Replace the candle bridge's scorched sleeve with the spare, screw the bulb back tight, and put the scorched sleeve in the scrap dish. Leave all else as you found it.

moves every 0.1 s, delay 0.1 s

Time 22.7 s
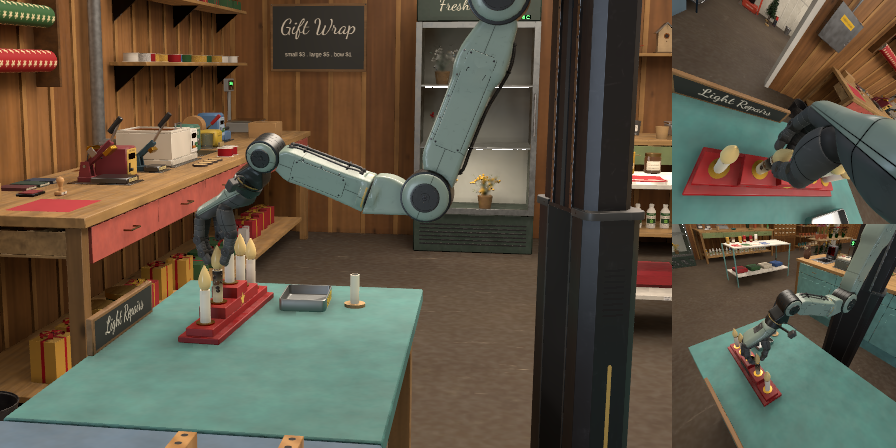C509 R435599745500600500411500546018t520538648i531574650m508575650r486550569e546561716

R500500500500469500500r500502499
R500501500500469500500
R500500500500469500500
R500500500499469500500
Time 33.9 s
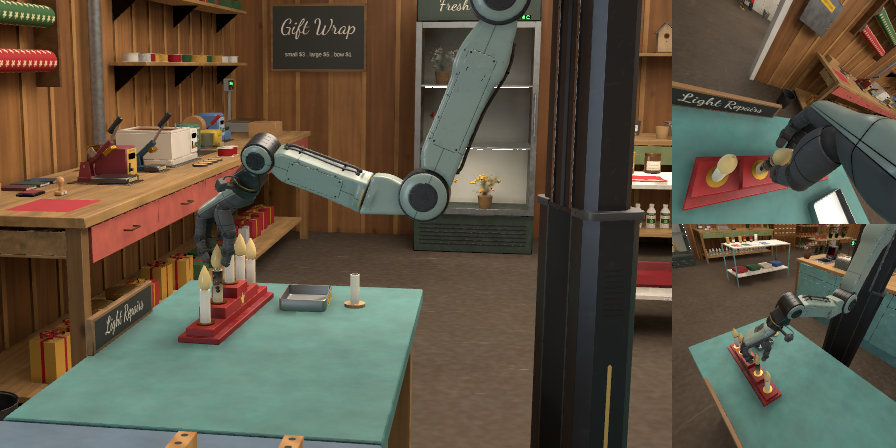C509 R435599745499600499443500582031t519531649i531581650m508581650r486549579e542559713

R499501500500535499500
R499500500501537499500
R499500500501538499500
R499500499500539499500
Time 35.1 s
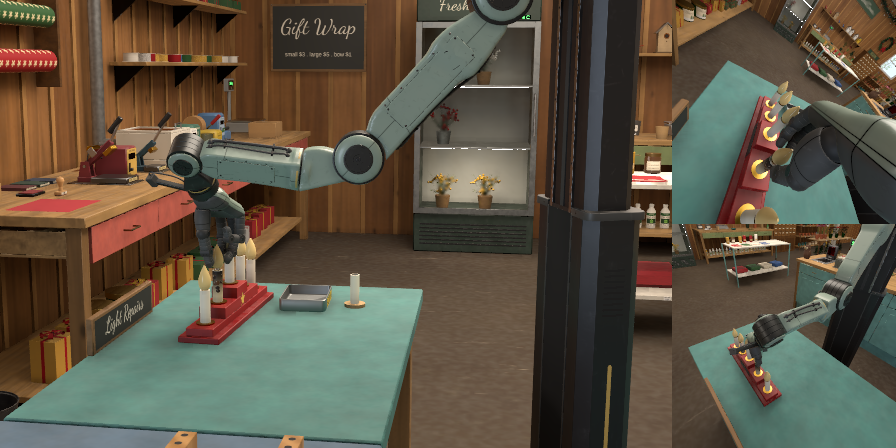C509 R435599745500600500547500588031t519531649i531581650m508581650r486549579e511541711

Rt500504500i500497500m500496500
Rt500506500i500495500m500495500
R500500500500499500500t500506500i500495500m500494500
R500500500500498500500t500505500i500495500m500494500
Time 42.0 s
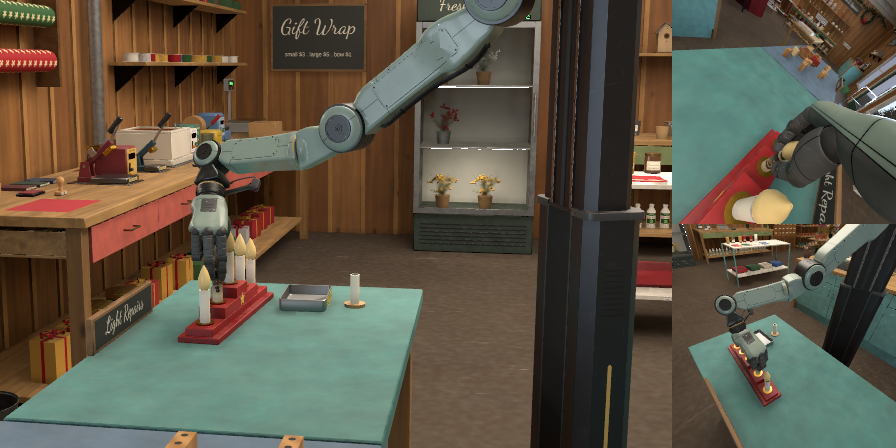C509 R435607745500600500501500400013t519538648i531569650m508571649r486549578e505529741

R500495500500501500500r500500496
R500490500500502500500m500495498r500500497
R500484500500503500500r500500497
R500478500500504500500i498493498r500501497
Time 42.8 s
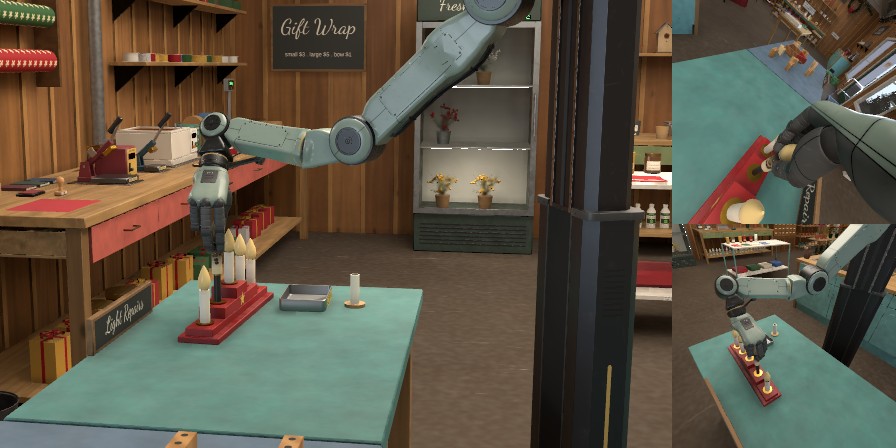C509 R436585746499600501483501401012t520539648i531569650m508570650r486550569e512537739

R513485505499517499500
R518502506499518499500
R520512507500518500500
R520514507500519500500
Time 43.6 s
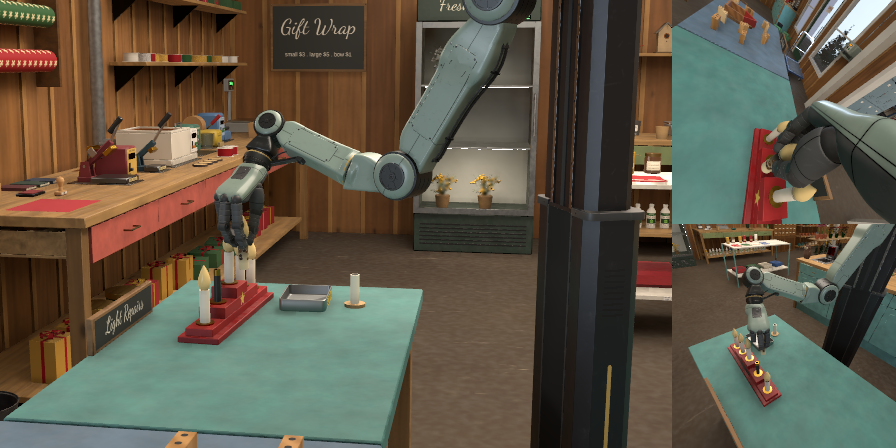C509 R451592751500600500436500423012t520539648i531569650m508570650r486551568e537555733

R518515507500519500500
R518515507500518500500
R518515506500518500500
R518516506500518500500
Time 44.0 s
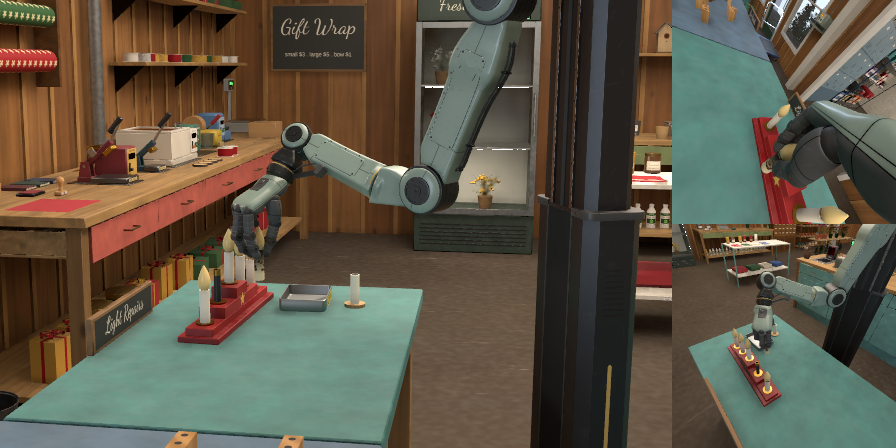C509 R459598754500600500416500445012t520539648i531569650m508570650r486551568e550560727

R517516506501518500500
R516516506501519500500
R515518505500519500500
R513520504500518500500
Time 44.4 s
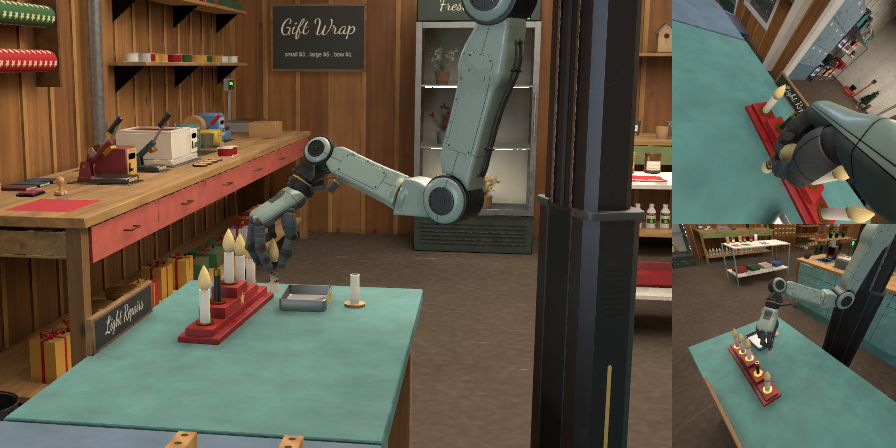C509 R466606757500600499404500472012t520539648i531569650m508570650r486551568e562564720

R509522503501515500500
R505524501501511500500
R502523500
R500520500500501500500
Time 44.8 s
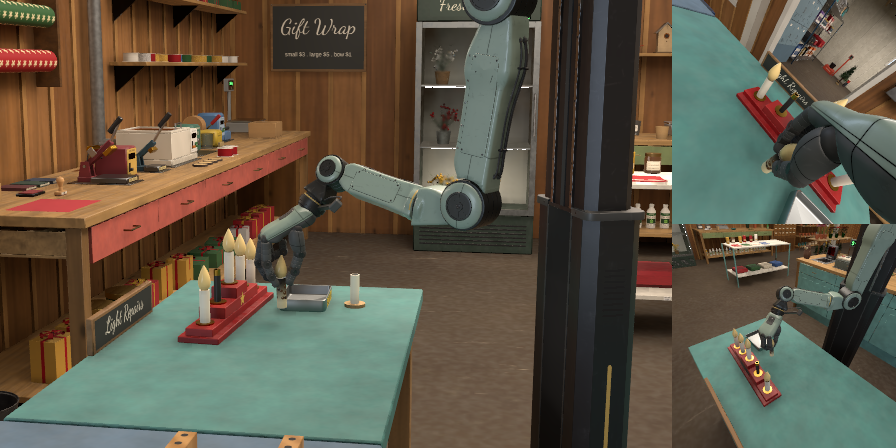C509 R469616757500600500401500488012t520539648i531569650m508570650r486551568e567565715

R500512500
hold
hold
hold
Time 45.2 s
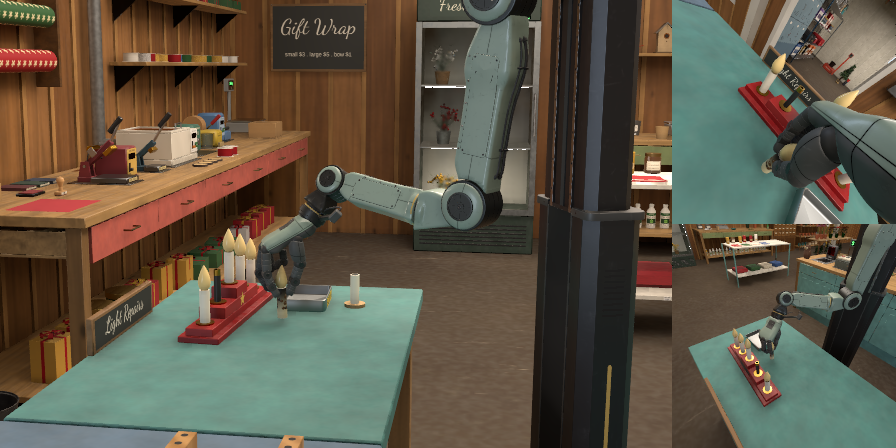C509 R469619757500600500401500488012t520539648i531569650m508570650r486551568e567565715

hold
R501503500500500502500
R503506501500500504500
R503507500
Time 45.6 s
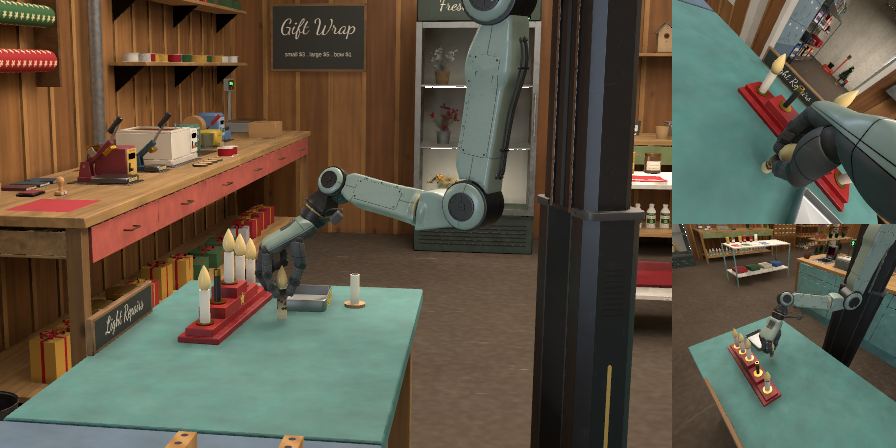C509 R470621758496600500401496488012t520539648i531569650m508570650r486551568e569565714

R501506500
hold
hold
hold
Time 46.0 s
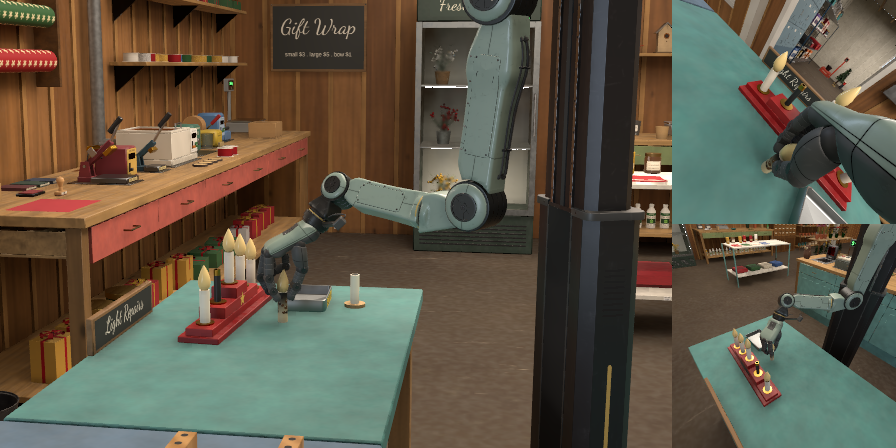C509 R470622758496600500401496488012t520539648i531569650m508570650r486551568e569565714

Rt500506499i499496499m500497499
Rt500501500i500499500m500499500
Rt500499500i500501500m500501500
hold
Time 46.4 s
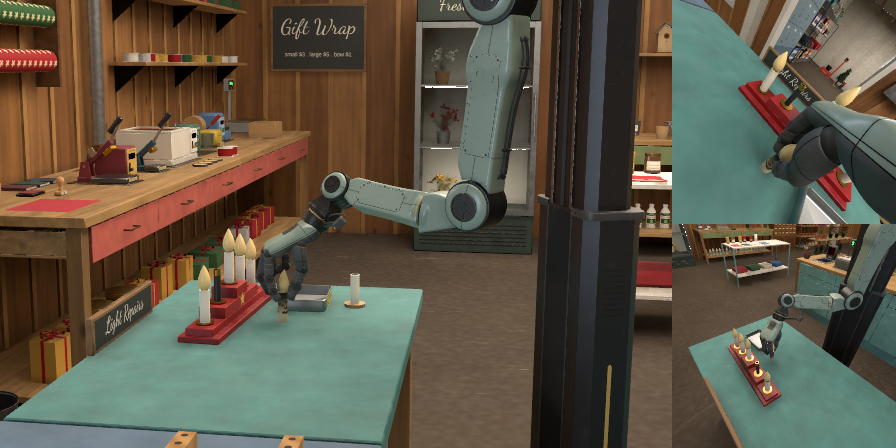C509 R470622758496600500401496488016t519537648i531571651m508572650r486551568e569565714

Rt500499500i500501500m500501500
Ri500501500m500502500
Rt500495500i500506500m500506500r500500501
Rt500492500i500511499m500510500r500498506
Rt500489500i500513499m500511500r500499506
Rt500493500r500499507
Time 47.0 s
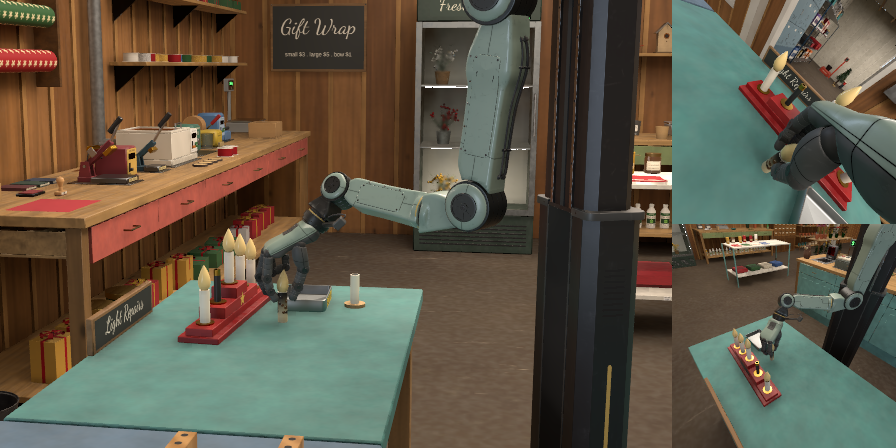C509 R470622758496600500401496488030t519531649i531579650m508580650r486549572e569565714

Rt500498500r500499506
Ri500501500r500499505
R500495500
R500487500
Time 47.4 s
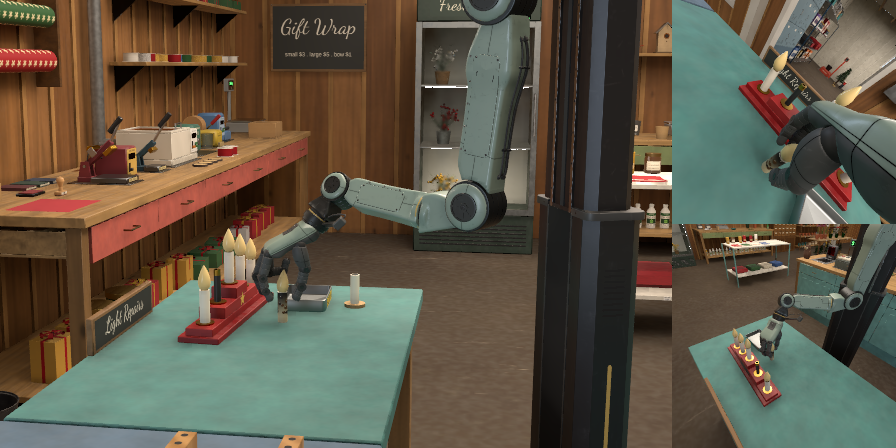C509 R470621758496600500401496488040t519527649i531585650m508585650r486548579e569565714

R500476500
R500465500
R502461501501502502500
R507463504503504505500
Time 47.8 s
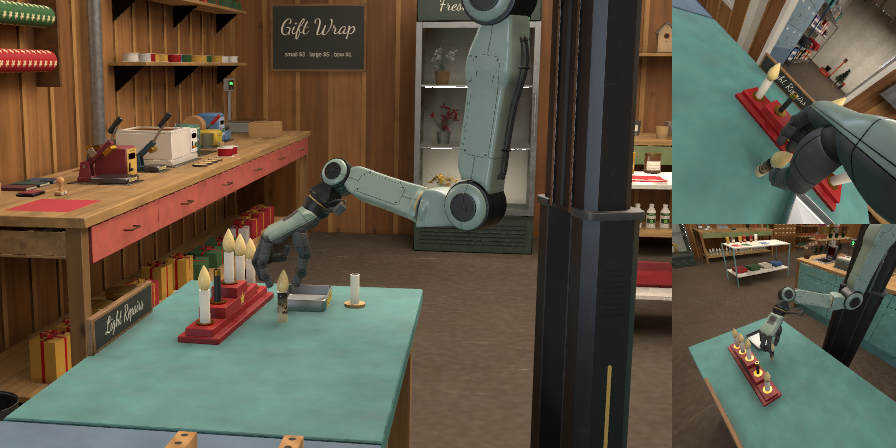C509 R470609758496600500401496489040t519527649i531585650m508585650r486548579e569565714

R516473509506507507500
R525484517507510508500
R532494523507511509500
R536500527505512510500
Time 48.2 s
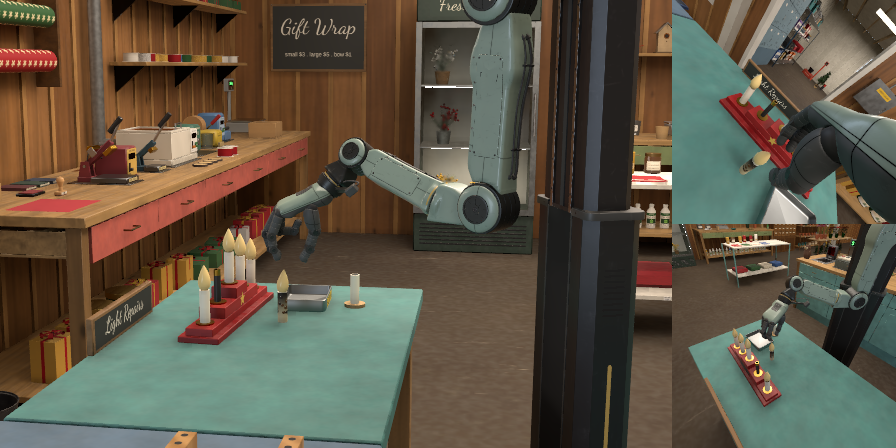C509 R479599765483598511401483502040t519527649i531585650m508585650r486548579e580566705

R538504530504513510500
R539505531502513509500
R539505531501513508500
R539505531499513507500
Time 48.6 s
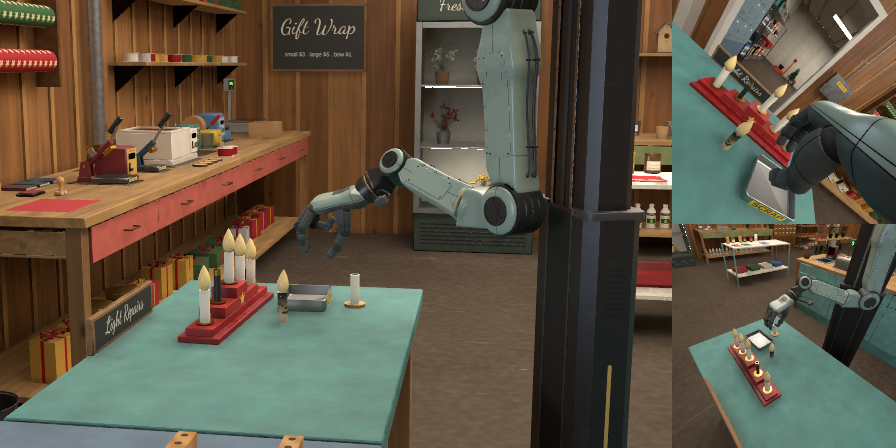C509 R496600779472594518407469520040t519527649i531585650m508585650r486548579e585565694

R537509530497512505500
R534515528495512504500
R525520522494510502500
R513522512495507500500
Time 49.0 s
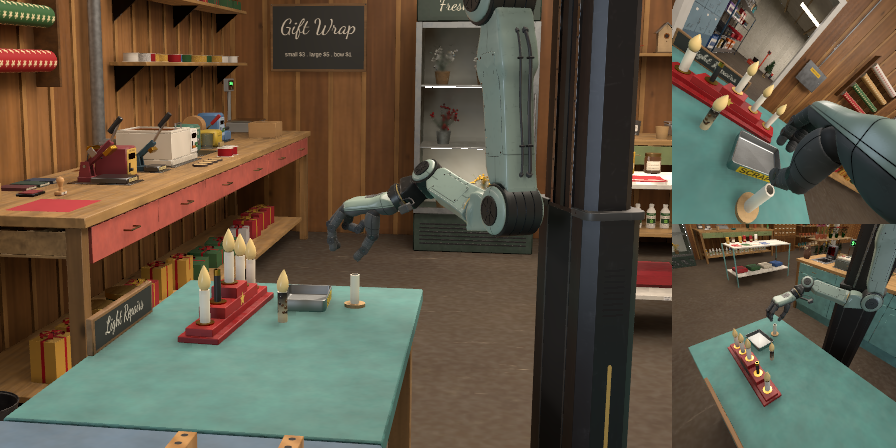C509 R509604790468593517414464536040t519527649i531585650m508585650r486548579e582565692

R505517504497504499500
R502508501
hold
hold
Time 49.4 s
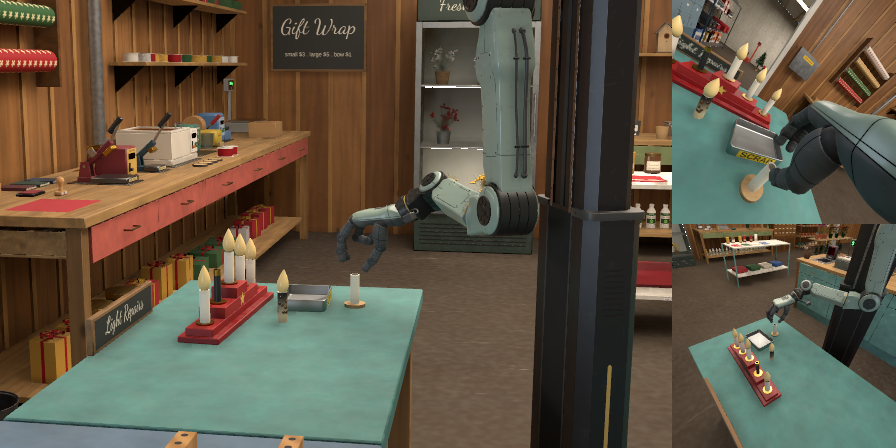C509 R511610792469594515416466541040t519527649i531585650m508585650r486548579e581565693

hold
R500508500t500503500i500497500m500497500
R500515501i500499500m500499500
R500519501t501507499i499498500m500497499r500500498
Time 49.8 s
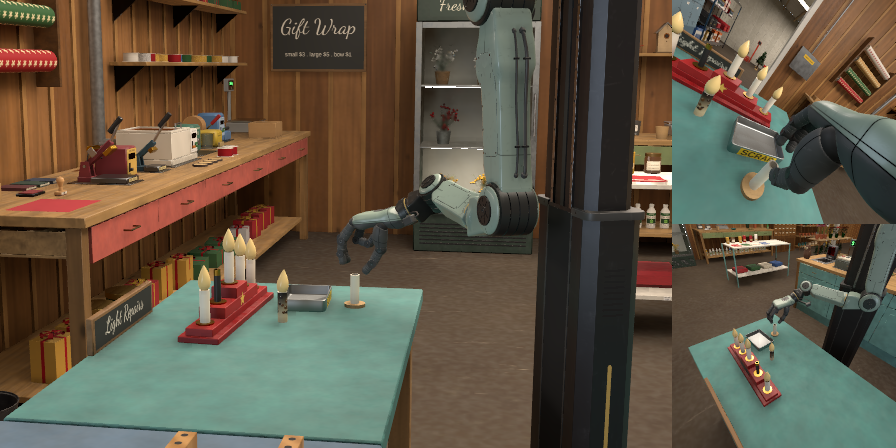C509 R511614792469594515415466541035t519529649i531584650m508583650r486548579e581565693

R500519501t500501500i500498500m500499500r500500501
R500516500t500502500i500499500m500498500r500500501
R500511500t500498500m501500500
R500506500t500499500
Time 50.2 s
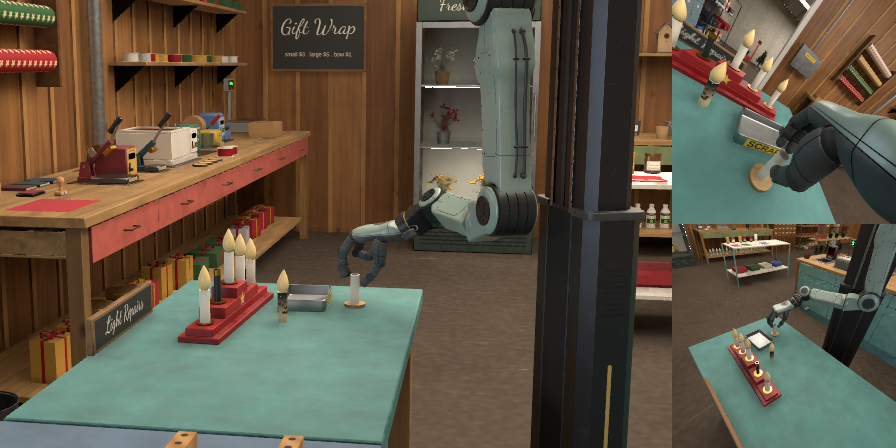C509 R511621792469594515415466541032t520531648i531583650m508582650r486548580e581565694

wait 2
Ri500499500
Rt500501500m500499500
Rt500504500i500496500m500496500
Ri500496500
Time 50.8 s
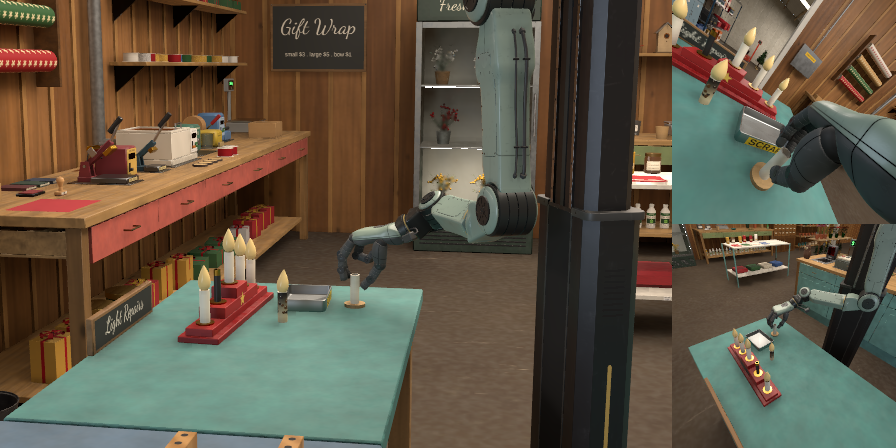C509 R511621792469594515415466541028t520533648i531580650m509580649r486548580e581565694

Rt500503500i500496500m500496500
Rt500503500i500496500m500496500
Rt500503500i500496500m500496500
Rt500503500i500496500m500496500
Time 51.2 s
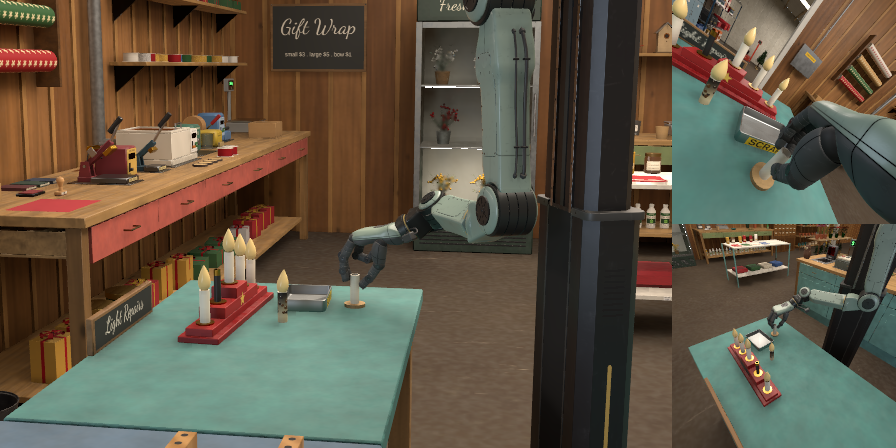C509 R511621792469594515415466541020t520536648i531575650m509575649r486548580e581565694

Rt500503500i500496500m500496500
Rt499503500i500496500m500495500
Rt499499500i500495500m499500500
Rt500503499i500499499m499499499
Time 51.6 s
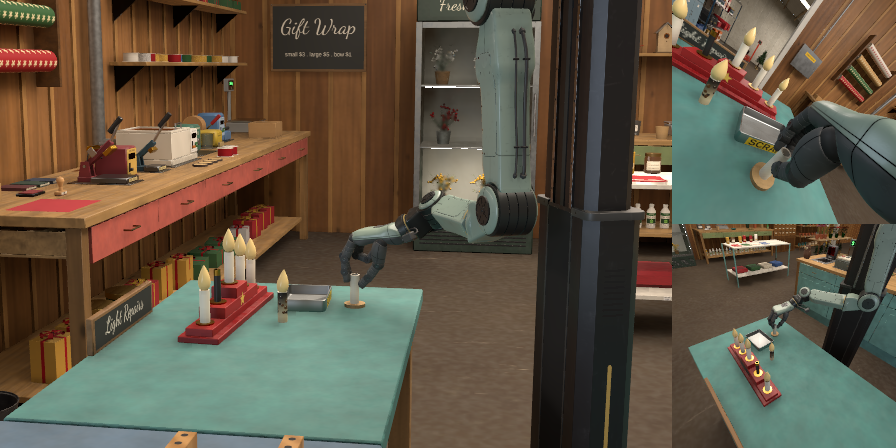C509 R511621792469594515415466541016t520537649i531571650m508572650r486548580e581565694

Rt501508498i499498499m500497499r500500497
Rt501512497i499498499m500495498r500500496
Rt501508498m500497499
R500498500t501508498i499496499m500496498r500500497
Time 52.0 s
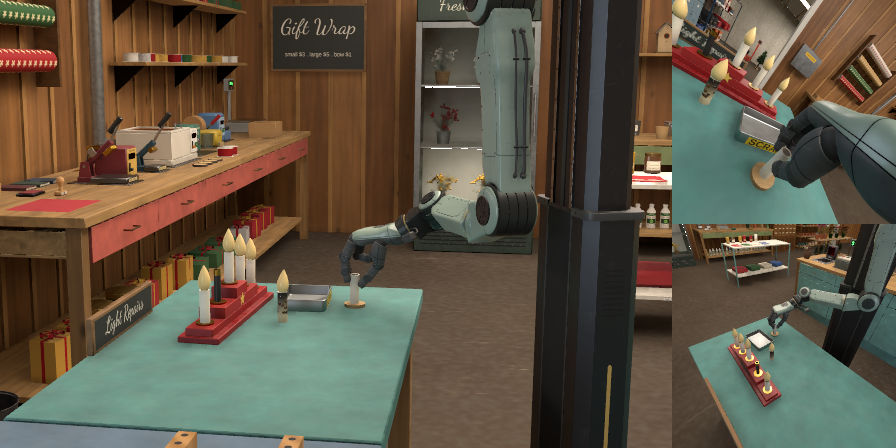C509 R511621792470594515415466541015t520539648i531572650m508572650r486548576e581565694

R500488500r500500497
R498477499r500500497
R489468493501499499500r500501497
R479464486502498498500r500501497
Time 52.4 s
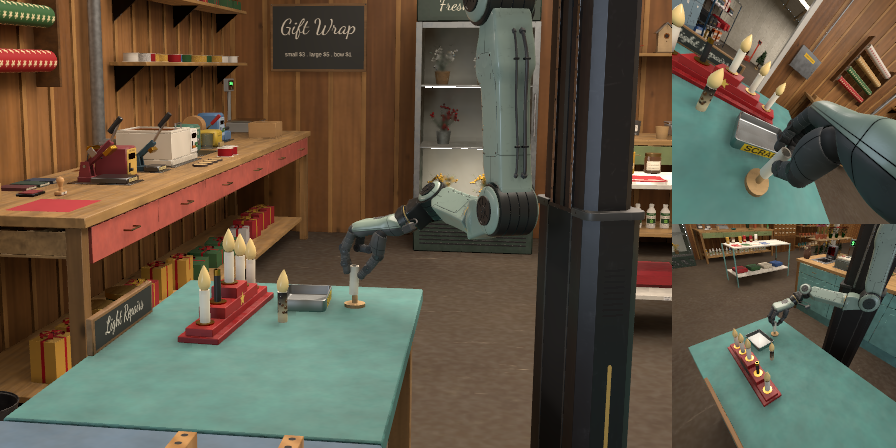C509 R509612791470594516415466540014t520539648i530572650m508572649r486549572e582565693

R470469479502498497500
R464477474502497498500t501510498i499495499m499496499r500501497
R460480472502497500500t501511497i499495498m499495498
R458481472501497501500t501512497r500501498
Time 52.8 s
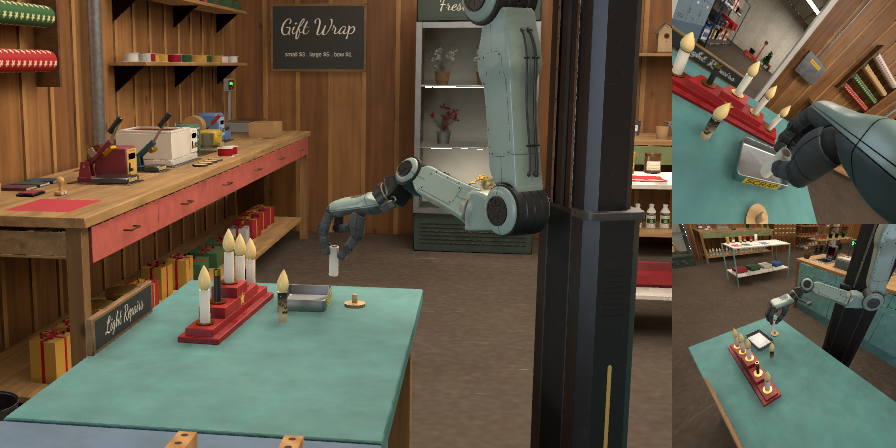C509 R492599779473595518412468536013t520539648i530571650m508571649r486550569e587564693

R457482472501497501500i499494498m500494498r500502498
R458482472501496502500
R459482471500496503500
R458482471500496503500
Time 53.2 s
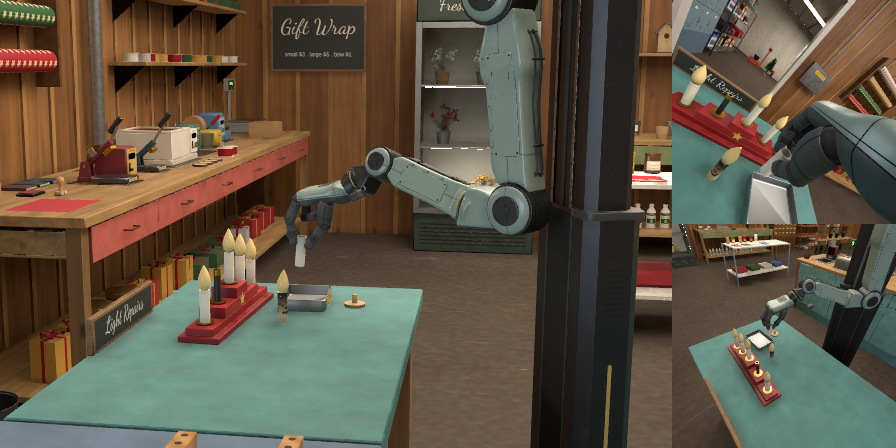C509 R473591766470594518411466531013t520539649i530571650m508571649r486552567e587565700

R458482471500496503500
R459483472500496503500
R459483472499496504500
R459483472499496506500
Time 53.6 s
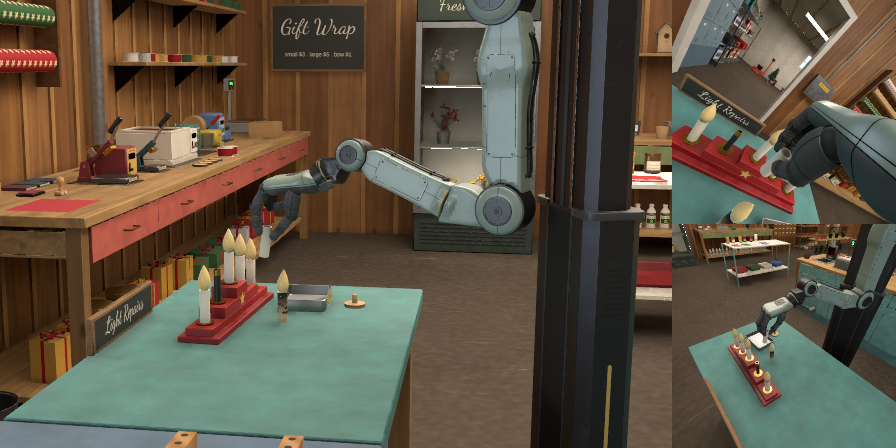C509 R455583753464592516412461526013t520539649i530571650m508571649r486552567e580566706

R460490472499496507500
R462498474498496507500t500513496
R475511483498497505500
R490519493499498504500
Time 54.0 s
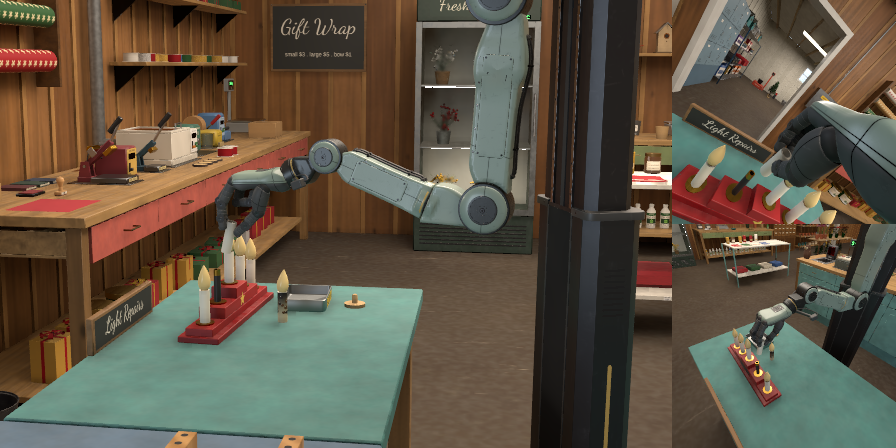C509 R441584743457589513414455523013t520539648i530571650m508571649r486552567e573566709

R499516499
R501506501
hold
hold
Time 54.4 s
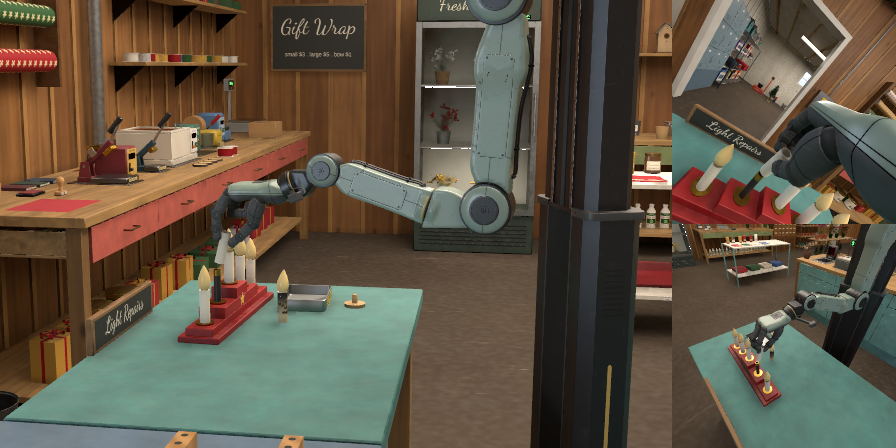C509 R441587743455589512414454523013t520539648i530571650m508571649r486552567e574566709

hold
hold
hold
R501504499501500501500
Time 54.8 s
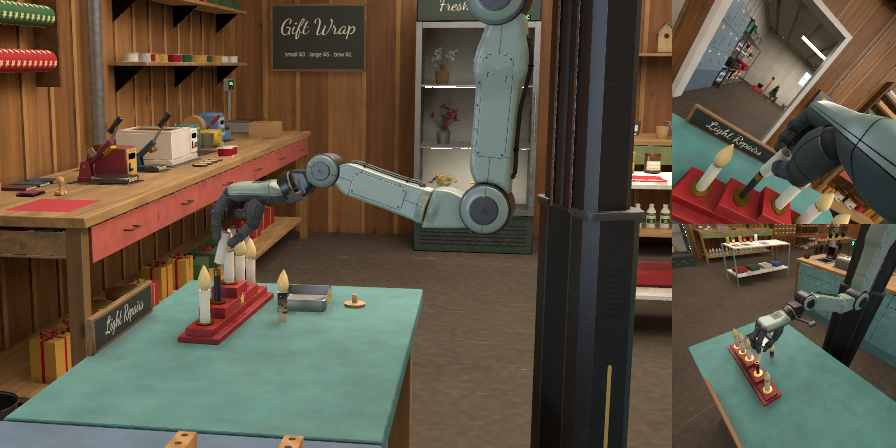C509 R441587743455589512414454523013t520539648i530571650m508571649r486552567e574566709

R501508499501500502500
R500508499501500502500
R499506500
R499505500
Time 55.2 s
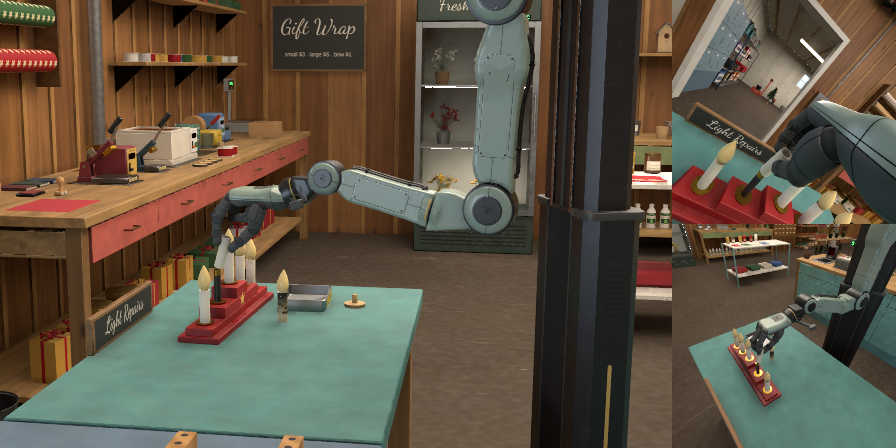C509 R441591743453587513415451522013t520539648i530571650m508571649r486552567e576566708

R499502501
R497501501
R496501501
R496500501499500498500
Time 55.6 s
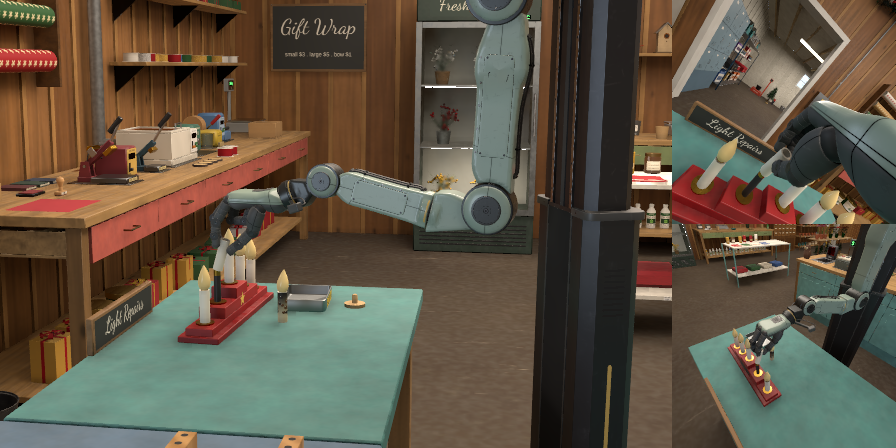C509 R439591744454588513415452522013t520539648i530571650m508571649r486552567e575566709

R495500501499500496500
R494499501498500494500
R494499502498500491500
R493499502498500490500
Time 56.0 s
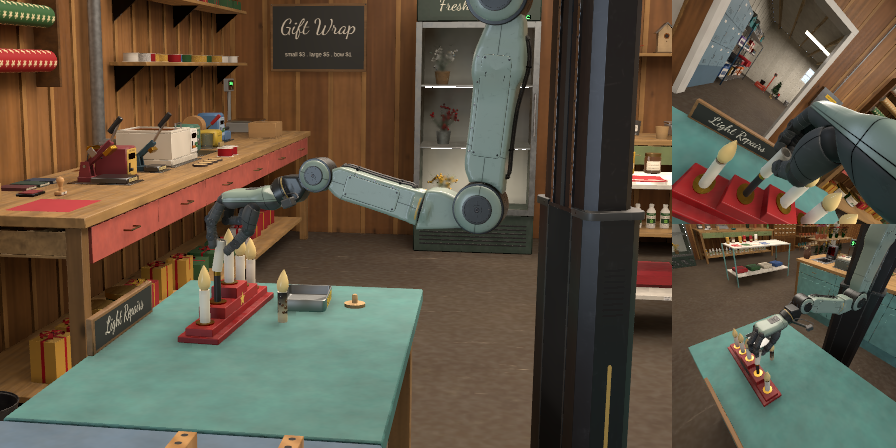C509 R437591744463592511410462523013t520539648i530571650m508571649r486552567e569565711

R493500502497500490500
R494502502497500489500
R495502501497500490500
R497501500498500494500
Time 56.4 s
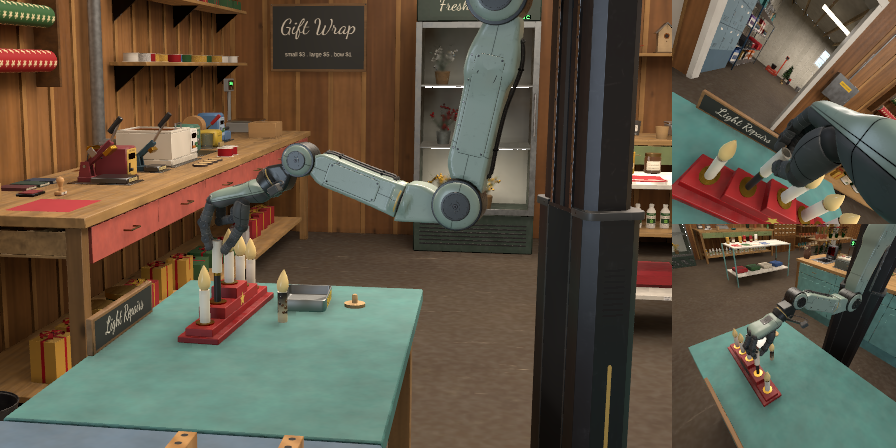C509 R436592745477597507406476525013t520539648i530571650m508571649r486552567e559564714

hold
hold
R501510500
R501522500500500501500
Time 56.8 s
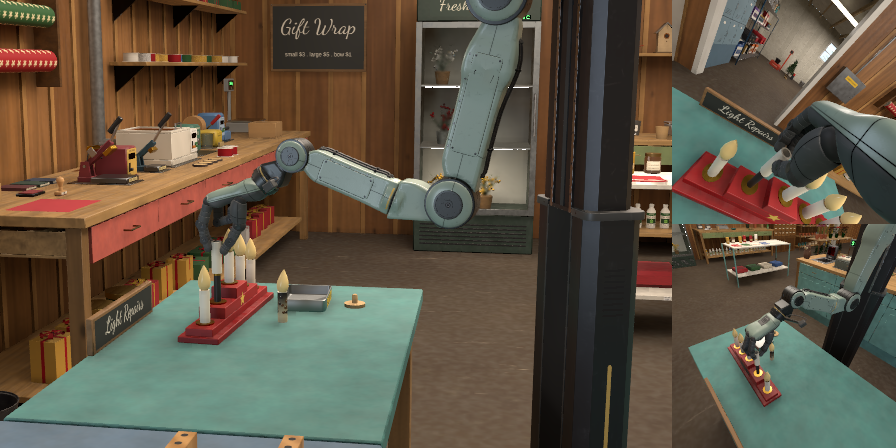C509 R436594745478597506406477525013t520539648i530571650m508571649r486552567e558564714

R500529500
R500530500500500501500
R500524500t499512496i500494498m500495498
R501516500
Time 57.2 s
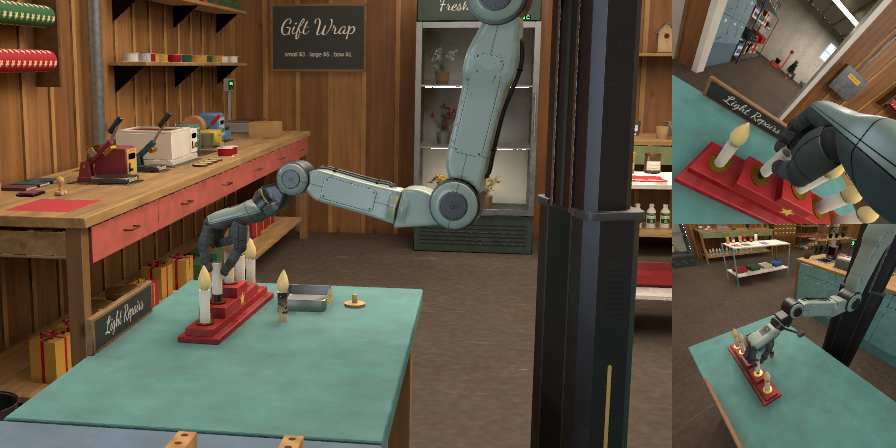C509 R436606745477597506406477525013t520539648i531571650m508571649r486552567e560564713

R500507500
R500502500
R500500500
hold
Rt500509498i499497499m500496499
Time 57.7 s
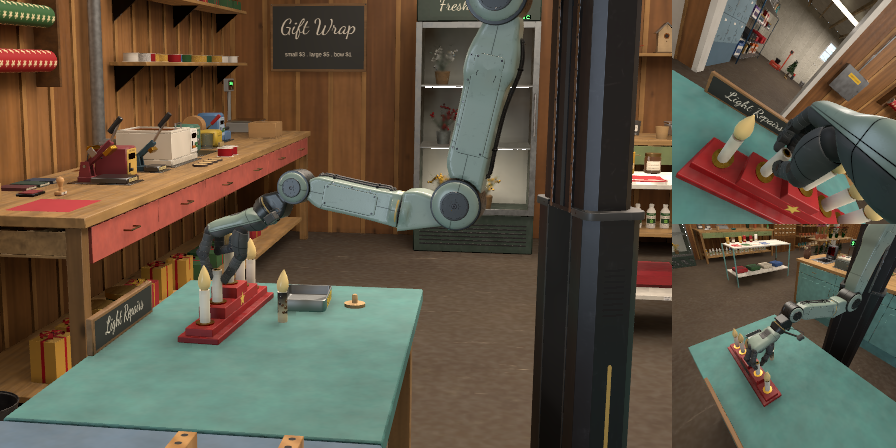C509 R436608745477597506406476525013t519539648i531570649m508571650r486552567e561564713

Rt500503500i500499500m500499500
Rt500499500i500501500m500501500
hold
Ri500501500
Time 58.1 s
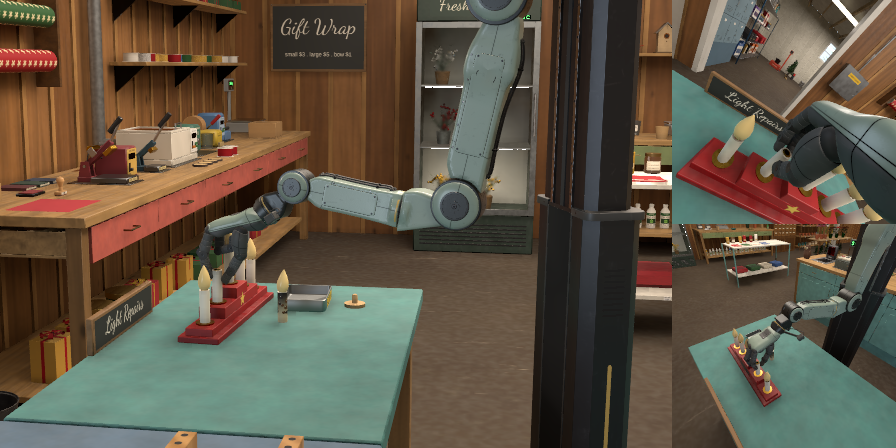C509 R436608745477597506406476525016t519537648i532572650m508573650r486552567e561564713

Rt500499500i500501500m500501500
Rt500497500i500503500m500503500
Rt500493500i500508500m500509500r500498504
Rt500493500i500509500r500498506
Rt500496500i499506500r500499506
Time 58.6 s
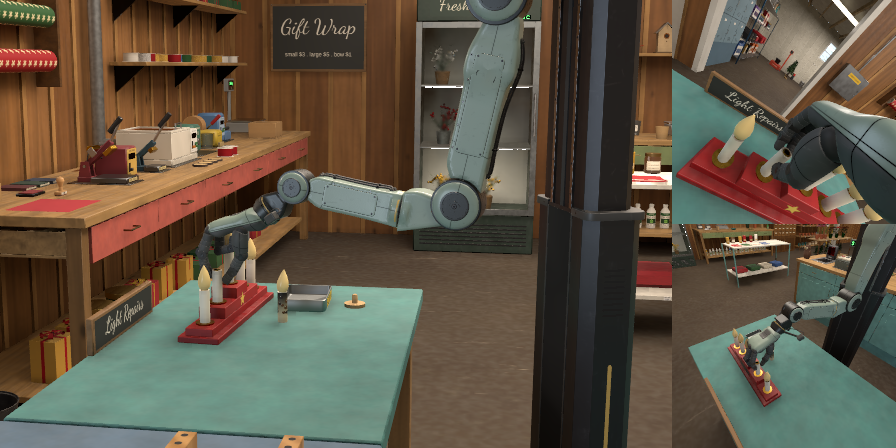C509 R436608745477597506406476525030t519531648i532579650m508581650r486550571e561564713

Ri499503500r500499507
Rr500499506
R500498500r500499505
R500491500t501500500
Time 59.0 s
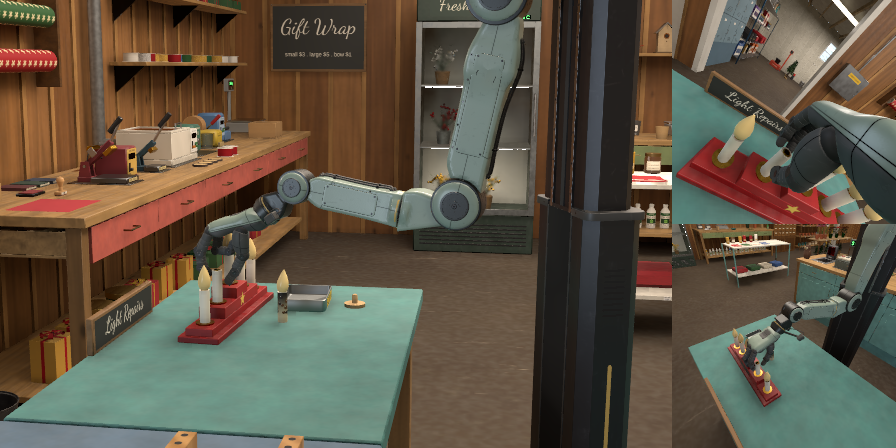C509 R436608745477597506406476525033t519530648i531582650m508582650r486549578e561564713

R500482500500499500500r500499501
R503472502499496499500
R508466505497493497500
R520471512496489496500
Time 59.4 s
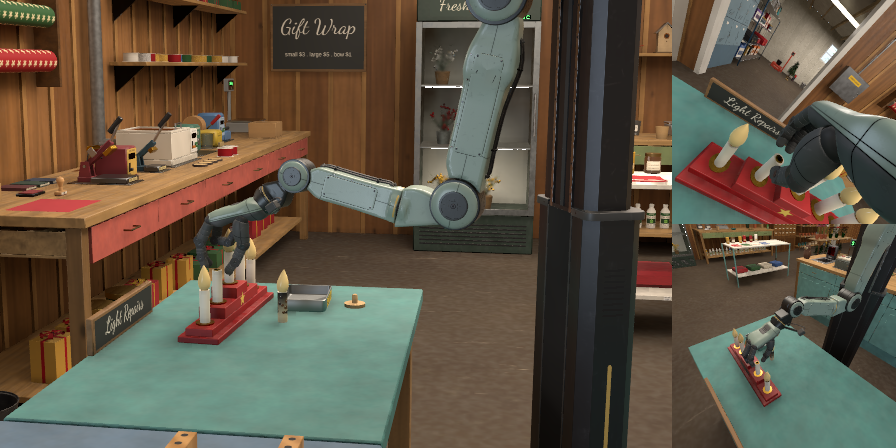C509 R437599745478597504405477521033t520530648i531582650m508582650r486548579e559564714

R533481519495486496500
R540491522495485496500
R542496523494485496500
R542501523494486496500
